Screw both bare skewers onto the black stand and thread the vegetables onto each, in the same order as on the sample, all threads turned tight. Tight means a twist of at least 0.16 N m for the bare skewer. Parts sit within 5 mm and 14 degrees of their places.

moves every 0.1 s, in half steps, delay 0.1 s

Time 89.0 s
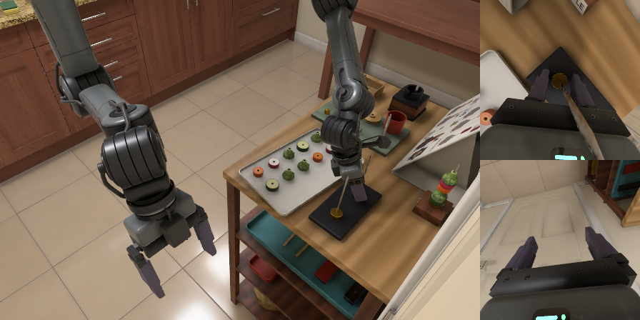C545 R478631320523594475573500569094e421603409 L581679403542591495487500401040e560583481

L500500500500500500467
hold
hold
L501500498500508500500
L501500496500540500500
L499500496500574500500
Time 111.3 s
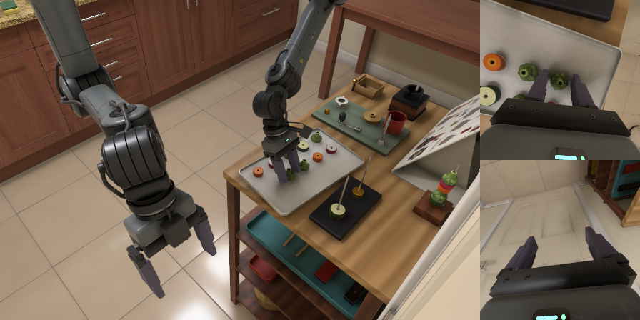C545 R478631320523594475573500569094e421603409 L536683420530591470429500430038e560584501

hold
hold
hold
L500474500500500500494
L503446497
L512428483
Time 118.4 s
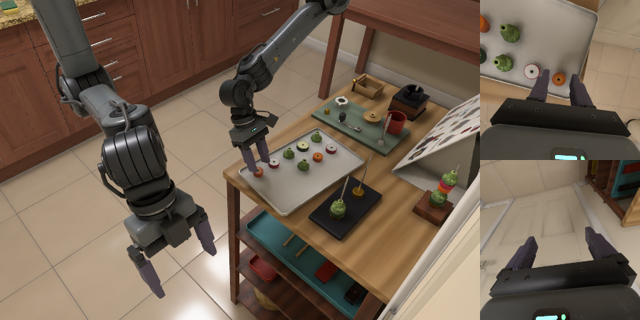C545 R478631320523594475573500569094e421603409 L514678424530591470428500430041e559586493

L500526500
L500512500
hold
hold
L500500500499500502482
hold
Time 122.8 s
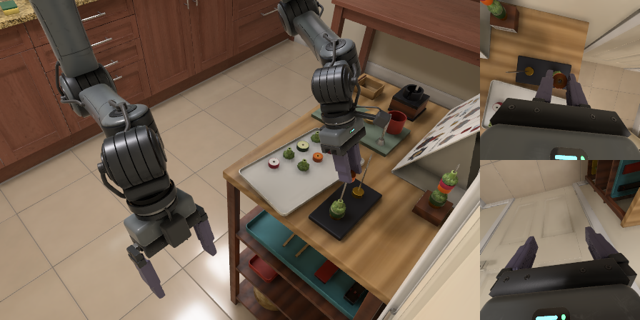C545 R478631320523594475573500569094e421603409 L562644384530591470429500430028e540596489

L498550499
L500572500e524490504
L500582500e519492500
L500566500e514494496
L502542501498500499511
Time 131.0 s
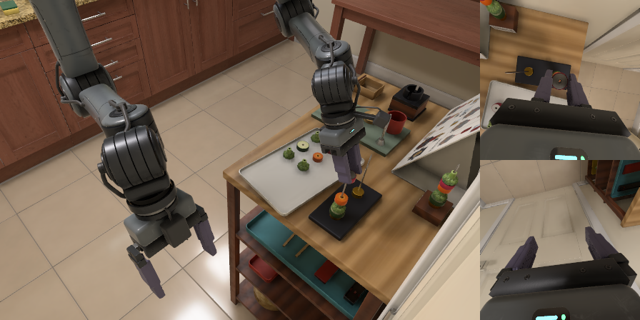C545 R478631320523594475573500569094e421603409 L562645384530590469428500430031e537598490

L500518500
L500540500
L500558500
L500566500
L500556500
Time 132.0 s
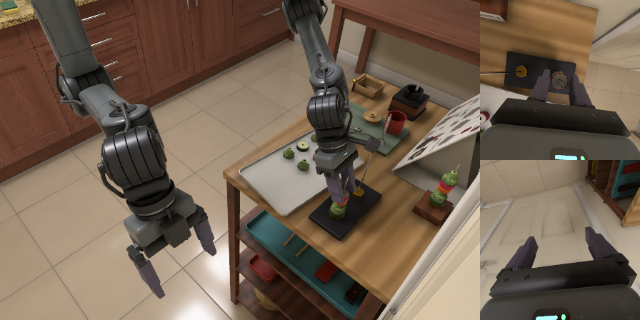C545 R478631320523594475573500569094e421603409 L562661384530591470428500430042e543595489

hold
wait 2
L484492516
L469484534
L455484556e489504557
L452486570500500500505e492498571
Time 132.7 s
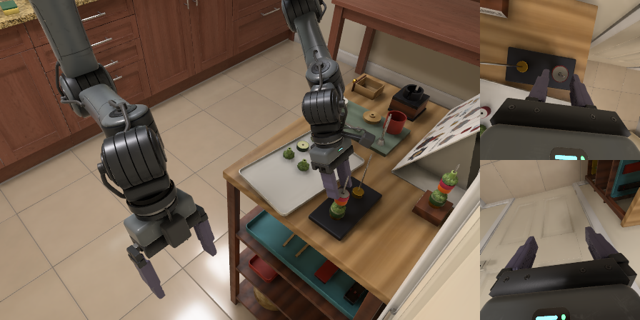C545 R478631320523594475573500569094e421603409 L559659388530591470429500430042e543595494

L461504582e507486577
L479524586e521476575
L486536588
L486538588
L489536587
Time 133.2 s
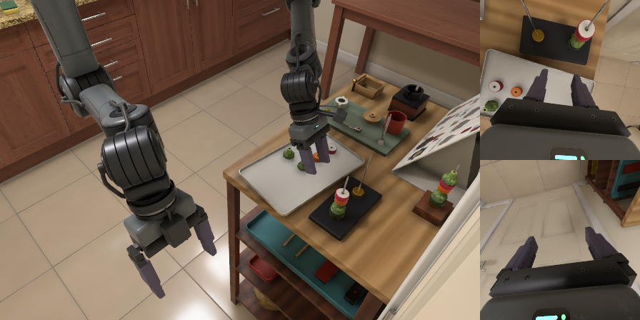C545 R478631320523594476573500569094e421603409 L550662410530591470429500430047e545591514

L491534581
L494526559
L494516536
L496508518
hold
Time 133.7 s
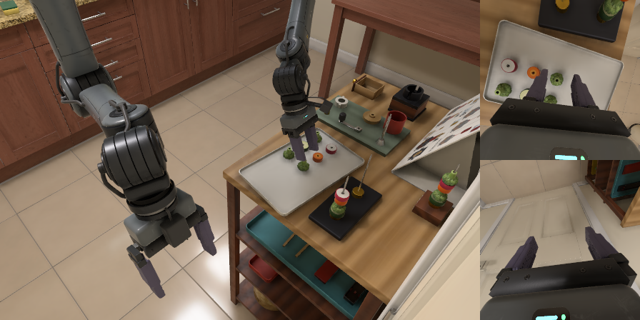C545 R478631320523594476573500569094e421603409 L548670429530591470429500430047e550583526

hold
hold
hold
L501514498
L501532498e488512492
L501544498e483516488
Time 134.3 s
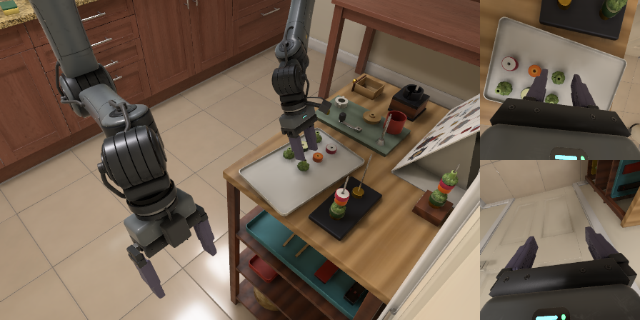C545 R478631320523594475573500569094e421603409 L548672430530591470429500430047e550583526

L500548500
L500540500
L502526501
L500512500
hold
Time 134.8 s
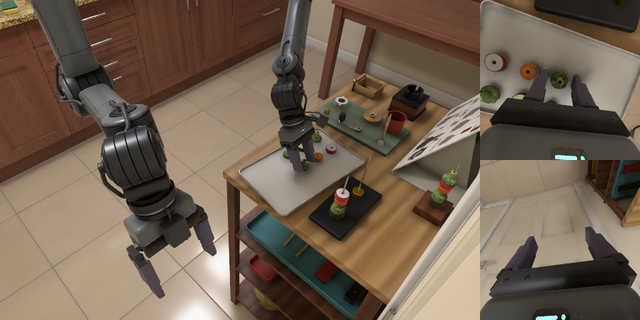C545 R478631320523594475573500569094e421603409 L548682429530591470429500430047e547587522

L500500500
L500500500502500501482
hold
hold
hold
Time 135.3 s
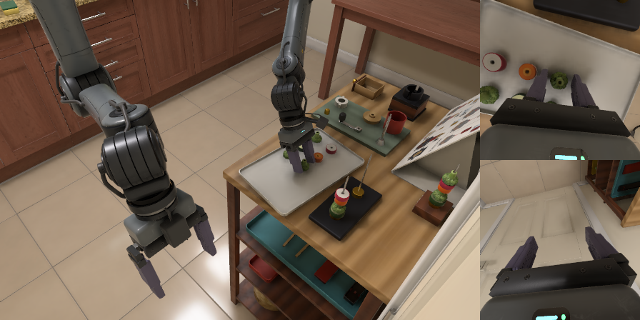C545 R478631320523594475573500569094e421603409 L548683429529591470428500430047e547587522

hold
hold
hold
hold
L502474501
L502444494
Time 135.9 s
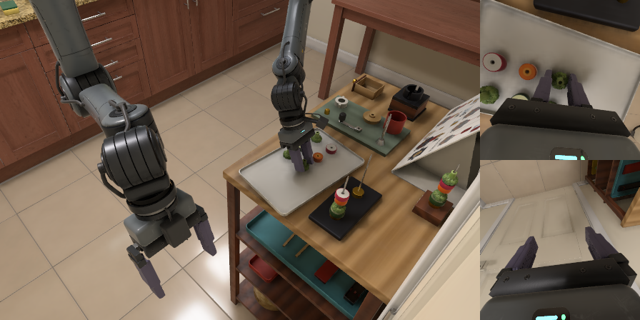C545 R478631320523594475573500569094e421603409 L548683429529591470429500430033e547587522

L508426477
L513418458
L520418441
L522426431
L521428427e457542458
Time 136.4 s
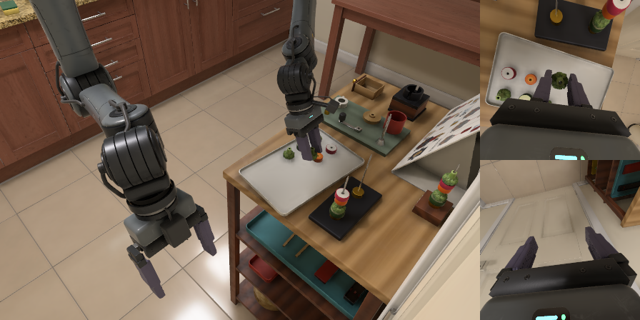C545 R478631320523594475573500569094e421603409 L551663421530591470428500430033e549586522

L523430428
L524436426500500500500
L527442421
L529458415
L528476412
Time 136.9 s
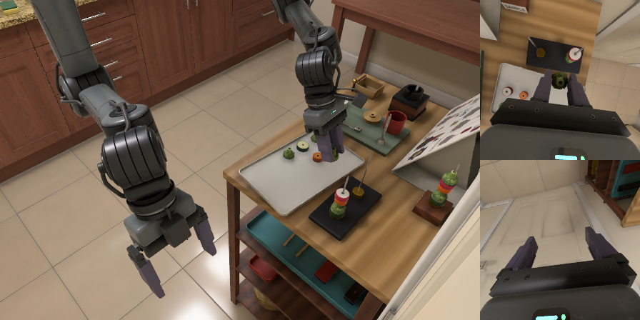C545 R478631320523594475573500569094e421603409 L557645400529591470428500430033e536597505

L522488429
L513498456
L507502481
L502500494
hold
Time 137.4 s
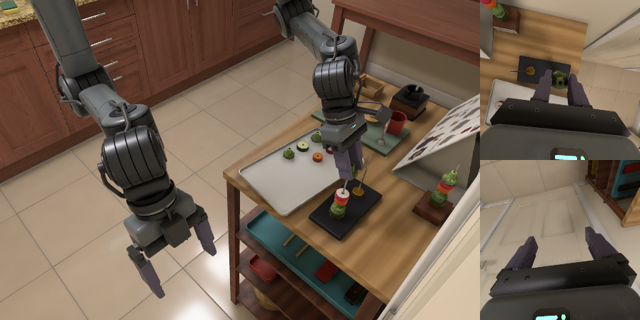C545 R478631320523594475573500569094e421603409 L562642384529591470429500430033e537597488

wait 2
L500502500
L500506500
L500508500
L500510500
L500510500
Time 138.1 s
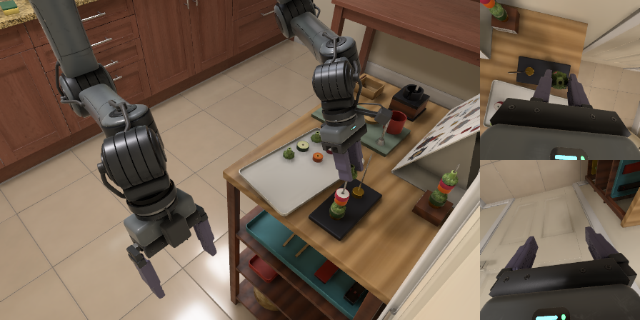C545 R478631320523594475573500569094e421603409 L562642384530591470428500430033e538597488

L500508500
L500506500
hold
hold
L500500500
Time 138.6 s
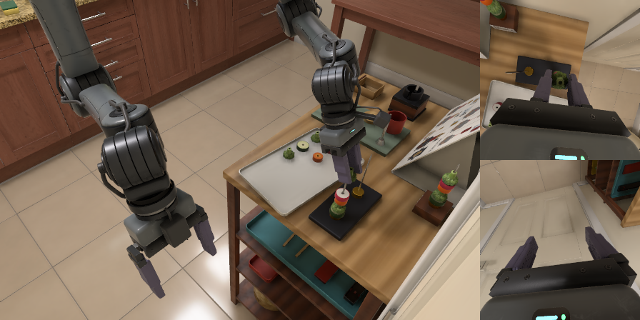C545 R478631320523594475573500569094e421603409 L562644384529591470428500430033e539597489

hold
L500508500
L500522500
L500538500e514494507
L500552500e517494506
L500550500e516494501
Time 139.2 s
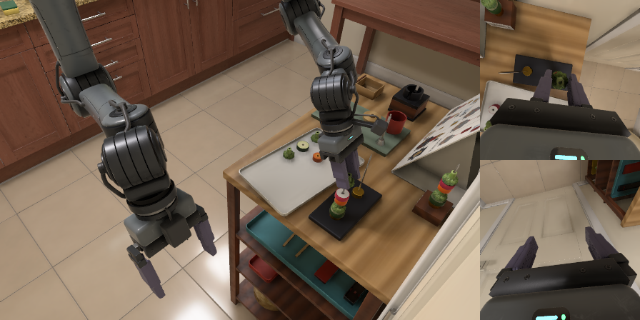C545 R478631320523594475573500569094e421603409 L562651384529591470428500430033e541596489

L503534499
L500518500498500499512
L500508500
hold
hold
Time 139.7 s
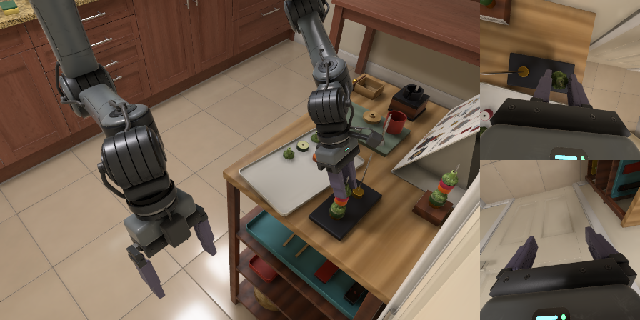C545 R478631320523594475573500569094e421603409 L562658384530590470429500430033e544595490

hold
hold
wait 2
L484492516
L467484533
L456482555
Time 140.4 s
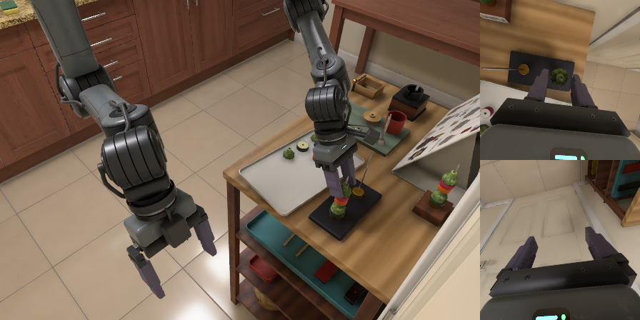C545 R478631320523594475573500569094e421603409 L560656387530590469428500430045e544595491

L455484569502500501504
L467500582
L484518590e513476585
L494526591
L496530592
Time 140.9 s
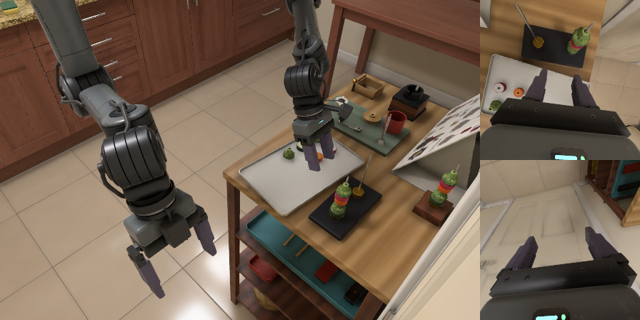C545 R478631320523594476573500569094e421603409 L551656408530591470429500430049e545592510

L496530590
L496530590
L496532592e521454562
L498530592e514454558
L497530588
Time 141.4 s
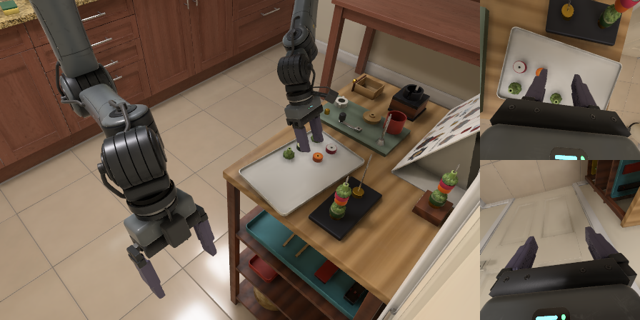C545 R478631320523594476573500569094e421603409 L550665434529591470429500430049e552580529

L498526580
L498520561
L499514540
L500508519
hold
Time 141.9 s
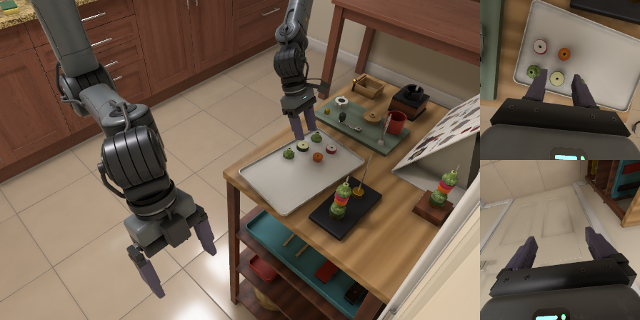C545 R478631320523594476573500569094e421603409 L550670451529591470429500430049e554571539

hold
hold
hold
L501514498
L501530498
L500542500
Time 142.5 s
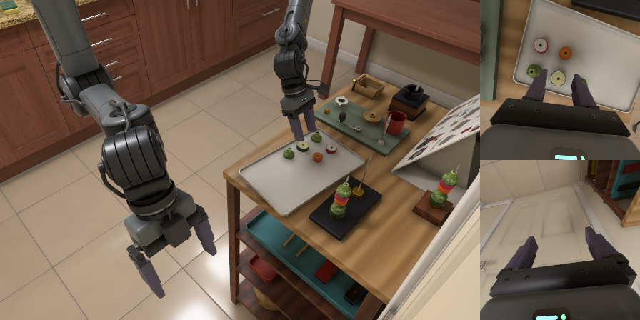C545 R478631320523594475573500569094e421603409 L550673451530591470429500430049e554571539

L502548501
L499540502
L499526502497500501500
L500512500
L502504501500500500500
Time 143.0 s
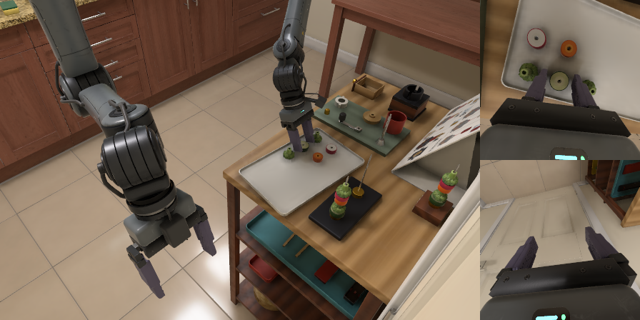C545 R478631320523594475573500569094e421603409 L550682451529591469429500430049e551576536

hold
L500500500500500500482
hold
hold
hold
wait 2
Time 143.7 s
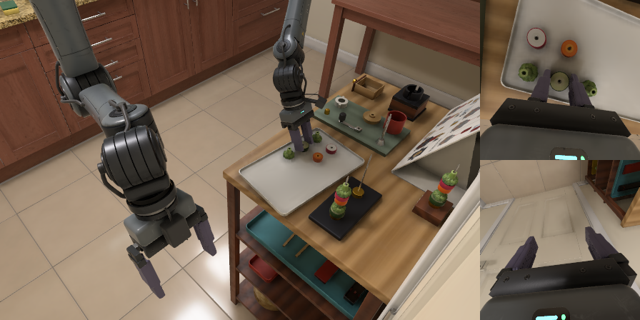C545 R478631320523594475573500569094e421603409 L550683451529591469429499430037e551576536

hold
L500500500500500500494
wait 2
L500474500
L503448497
L515432482
L522424461
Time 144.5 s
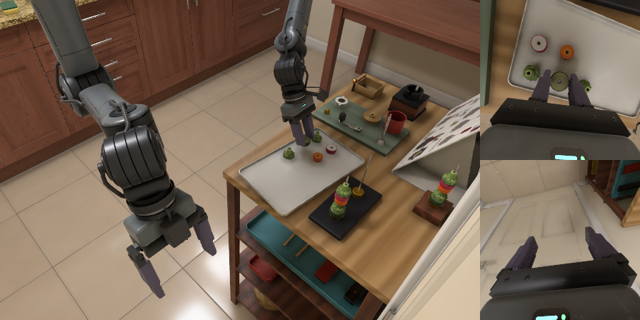C545 R478631320523594476573500569094e421603409 L551675450529591469429499430036e553573537

L532428443
L539438435
L543442430e504522470
L541442430
L541442432
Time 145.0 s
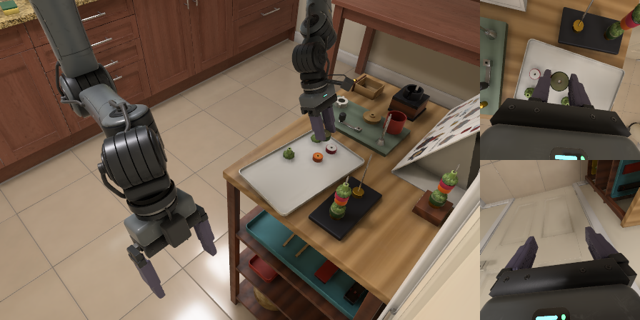C545 R478631320523594475573500569094e421603409 L561657433529591469429499430036e557572534

L543442430
L544448428
L544456427
L546472423
L546484423e502522414
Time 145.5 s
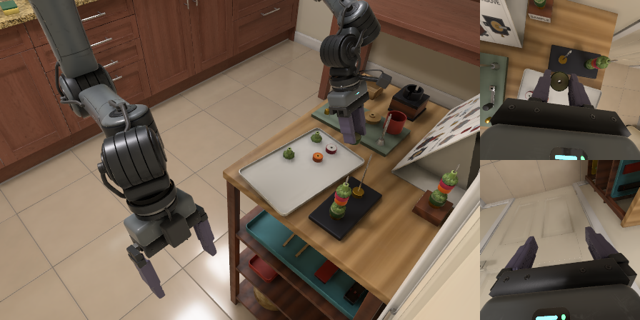C545 R478631320523594475573500569094e421603409 L573642413529590469429499430036e557583516

L535494442
L521500463
L510502482
hold
L499500502
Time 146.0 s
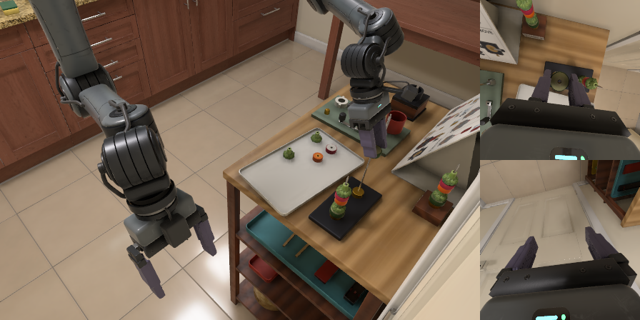C545 R478631320523594475573500569094e421603409 L580641401529591469429499430036e558586501

hold
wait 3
L500502500
L500506500
L500508500501500498500
L502510501
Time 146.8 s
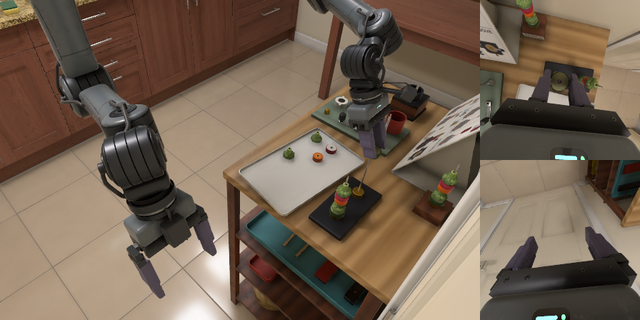C545 R478631320523594475573500569094e421603409 L580642401529591469428500430036e558585501

L502510501500500500500
L500508500
L498506499
hold
hold
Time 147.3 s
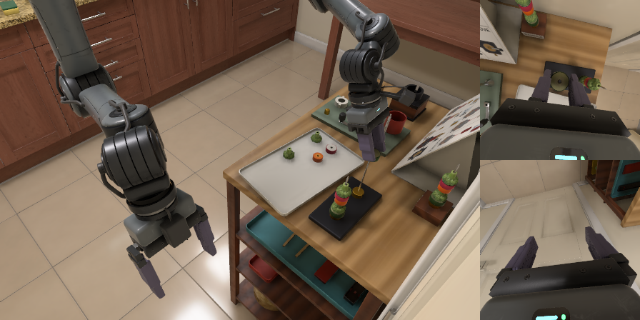C545 R478631320523594475573500569094e421603409 L580644402530591470428500430036e558585502

hold
L500524500
L500552500
L500576500
L500590500
L499594502
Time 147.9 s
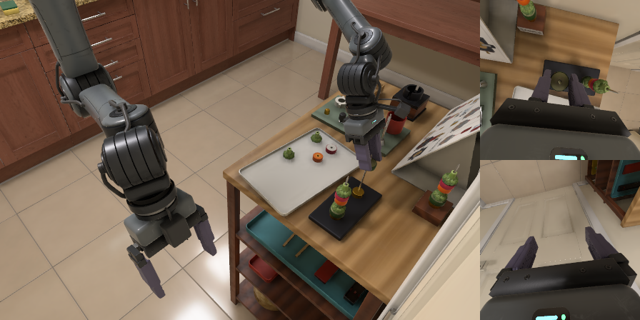C545 R478631320523594475573500569094e421603409 L580655402529591470428500430036e559584502

L500590500
L500568500
L500542500500500500511
L500520500
L500506500
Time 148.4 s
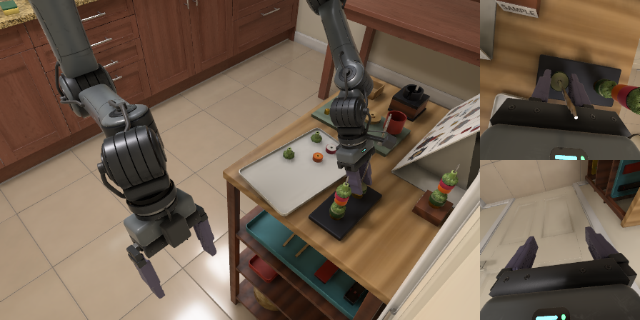C545 R478631320523594475573500569094e421603409 L580676402529591470428500430036e558586498

hold
hold
hold
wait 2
L487490514e495502521
L471480528
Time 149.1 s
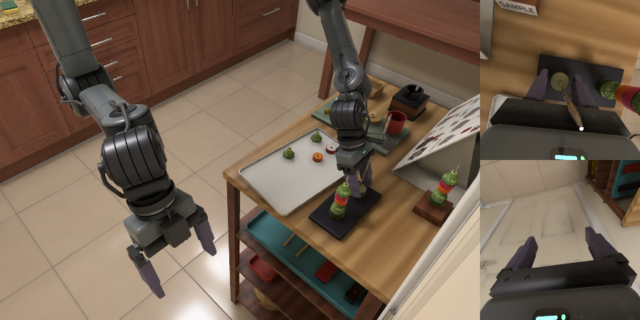C545 R478631320523594475573500569094e421603409 L580676402529591470428500430047e558586498

L455476546
L446470553
L439478561
L436490563
L434500562
